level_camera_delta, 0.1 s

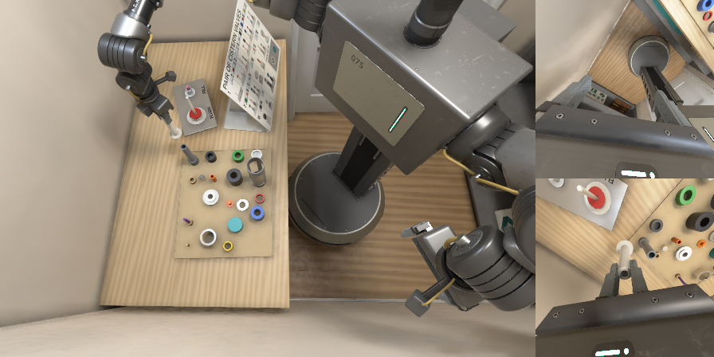R -375 809 497, -1 100 0, 82 0 -57, 19. L 264 575 30, 8 99 7, -42 -3 91, 110. Base. Camera 1045, -5 94 33, 100 5 0

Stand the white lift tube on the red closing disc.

R511478546500500499491 L500500499500500500500 B500500500
